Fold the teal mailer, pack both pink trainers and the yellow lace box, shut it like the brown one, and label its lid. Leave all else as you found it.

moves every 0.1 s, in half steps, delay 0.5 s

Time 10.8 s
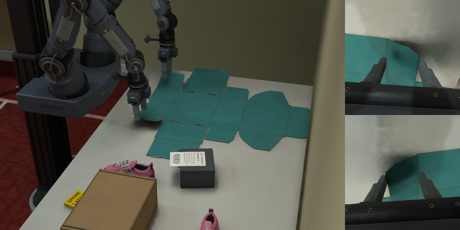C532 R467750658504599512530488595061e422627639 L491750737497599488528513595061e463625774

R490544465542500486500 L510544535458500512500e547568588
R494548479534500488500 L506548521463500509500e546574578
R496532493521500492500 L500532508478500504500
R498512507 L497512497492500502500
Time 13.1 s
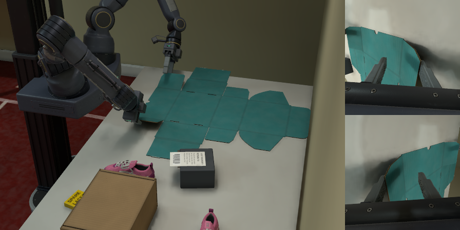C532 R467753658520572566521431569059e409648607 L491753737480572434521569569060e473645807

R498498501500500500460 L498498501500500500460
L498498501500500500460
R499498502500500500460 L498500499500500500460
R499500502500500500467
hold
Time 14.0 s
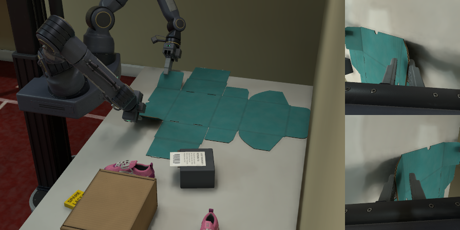C532 R467753658520572566521431569011e409648607 L491753737480572434521569569020e473645807

R499498496509502502500 L501498502493498506500
R500496494516504506500 L503496503487496512500
R505492490525510513500 L510490505486490523500
R511486486531516520500 L516484504487484535500
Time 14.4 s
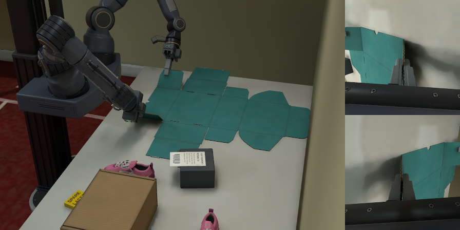C532 R467753658520572566521431569002e409648607 L491753737480572434521569569002e473645807

R518482484529526529500 L523480501491474540500
R522478483523536535500 L527478500498464542500
R526478482519542542500 L532480501505458546500
R528482481516542547500 L534482501512456547500
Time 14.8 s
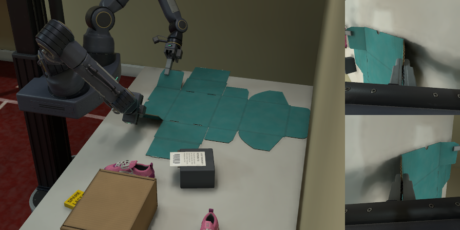C532 R467752657518564574525424560002e409652604 L492752738474564428512576564002e475649810

R530488481515546552500 L536486502517454549500
R527492479512548555500 L534490502518454555500
R525496480516546560500 L532494501518454561500
R524498482518546568500 L532498501522452567500
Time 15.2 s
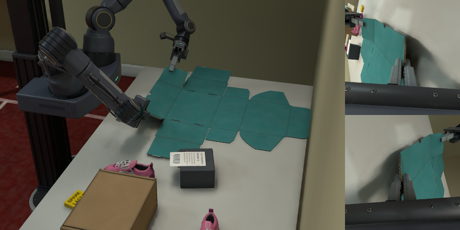C532 R471747654520552583554424535004e411655602 L497747738470552420475576559004e478652809

R523500485513544571500 L529498500528454565500
R523500487503542572500 L527500498537458562500
R523504487488532572500 L527502498549468552500
R522504489476518566500 L524504497558482539500
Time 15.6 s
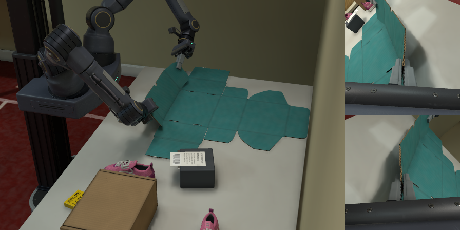C532 R478745650526549583586450503003e415654605 L504745737474549416430550551003e480651805

R516504491465504550500 L520504498557494523500
R508504493454494535500 L512504499555506502500
R496504499439488514500 L497504503558512477500
R486502502426484497500 L487502506560518457500
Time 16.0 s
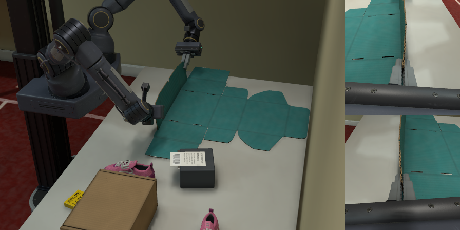C532 R483745647522557579597499474003e424650611 L511745737474557422405501532003e482648795

R483500505420480490500 L483498505561520446500
R489500505421476488500 L488500503559524445500
R506498507435460486500 L504498493546540451500
R525496507455442488500 L517496478533558465500
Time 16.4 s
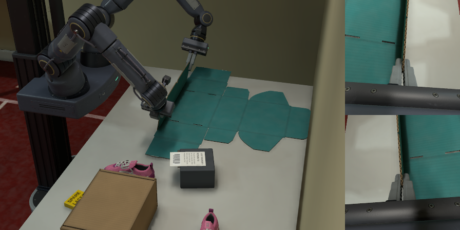C532 R486746644504583556595515471003e431640625 L514746737472583451405485529003e479639780

R544496514471422494500 L528496462521578479500
R555496523482406501500 L533494451514594490500
R558496533487400504500 L531494443513600494500
R554498540488398503500 L523496437512600497500
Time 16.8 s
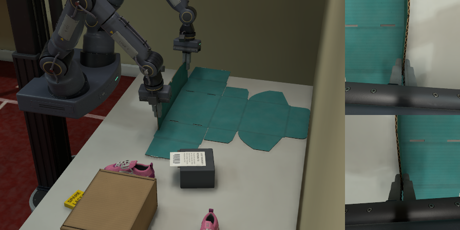C532 R484746644508599507599493488003e429628646 L513746739503599490411507546003e466627764

R546498549488398503500 L512498434512602497500
R538498558488396503500 L500498431512604497500
R525500563488398503500e525522495 L485500434510602497500
R512502567490398503500 L474500439510602497500
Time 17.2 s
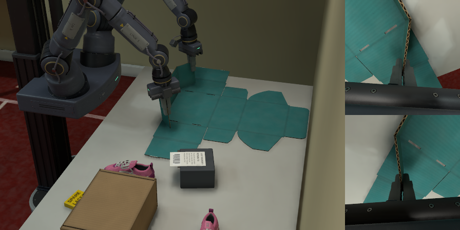C532 R496745646510599497585493552002e434630647 L521745730510599497459507591002e468630760

R500502569492396500500 L460500443507604494500
R486502567493398496500 L452502452502602493500
R475504564499398488500 L444502460495604489500
R466504560508396483500 L438504468485604490500
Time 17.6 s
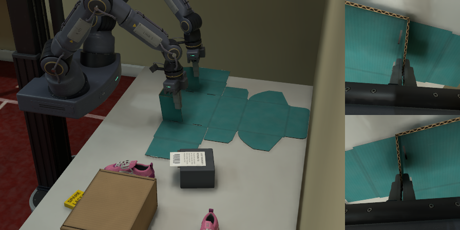C532 R504744658510599496525501597002e440635646 L522744716510599497533499594002e473634758

R457506552516398483500 L436504479475602495500
R454506541521410486500 L439504493475590499500
R469502522516444491500 L463502501484556501500
R485500506510476497500 L484500503490522503500
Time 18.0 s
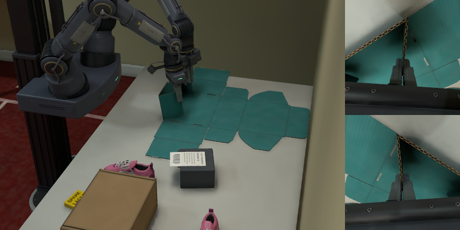C532 R503745672515599497452510587003e441635647 L513745705514599494588490546003e473634757

hold
hold
R508498485499532504540 L516498506503468503540
R520496469495568510540 L537494512512432505540e488490458
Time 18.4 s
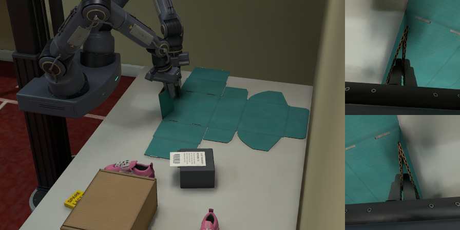C532 R495746680521597516412511547004e436637637 L502746702509597475599489489004e475635769

R524494453491588513540 L547494524515412508540e488492453
R523494451495590512540 L545494526511410507540e489496457
R518492449500592506539 L543492533504408505533e487494470
R509486447504590501500 L536484537496410501500
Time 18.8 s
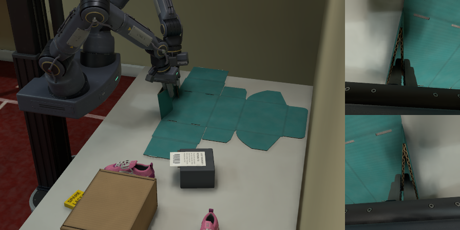C532 R496745680521597514416511553002e436636638 L503746702510597476599489497002e475634767

R497464453507580494500 L525464541491420497500
R486442460507564489500 L512442540488436495500
R480420468505536494500 L501420539491464498500
R480410460504516501500 L504410543497484505500
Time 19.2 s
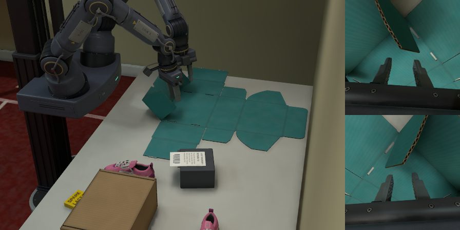C532 R501744669516599498466508594042e439633647 L513744708514599493580493559052e472633759

R488438433507510508500 L526440565500490513500
R495476399511514516500 L551476587499488519500
R501500383513514517500 L565500600500486521500
R499510385511512516500 L562510596499486519500
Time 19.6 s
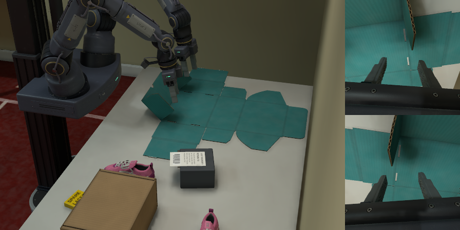C532 R499733660519598494512503599060e429627648 L517733716519598493545497589060e463626764

R491526386508512514500e523538450 L556524598498488515500
R488544395507510510500 L549544594500490513500
R483568407504506505500 L538568587
R481584420501502502500 L528586579501498502500
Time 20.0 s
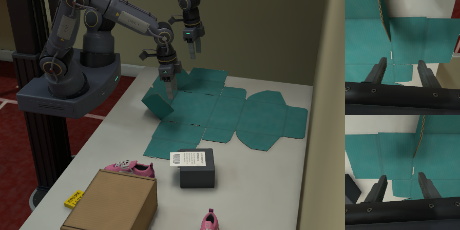C532 R498725641510599500522497598060e424628639 L526725733508600494537503593060e465627774

R478592427 L522592573
R479586435 L519586565
R484556461 L510554541
R494518487 L502518514
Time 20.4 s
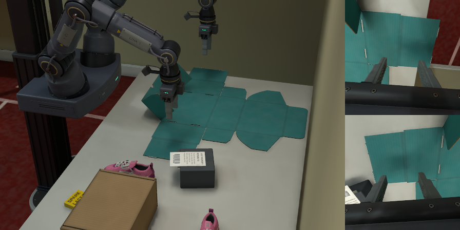C532 R496735618502600506529494596060e428636629 L537735753498600494529506595060e475635779

L498498501
hold
hold
hold
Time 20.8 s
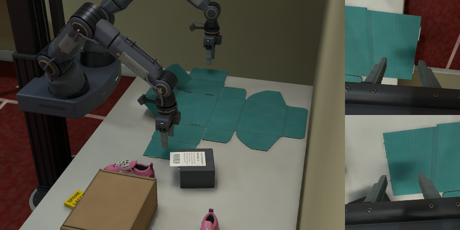C532 R492752605502600506529494596060e432645621 L541752766498600494529506595060e482644783

R498496501 L500496500
R500496500
hold
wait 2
R494526502 L493526498
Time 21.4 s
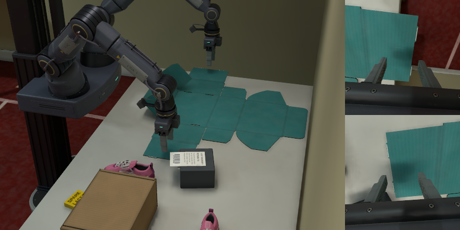C532 R492752605502600505529494596060e432645621 L541752766499600494529506595060e482644783

R492552502502500499500 L491554497501500502500
R494554502 L493554498
R498538501 L496538501
R496520501 L496520501
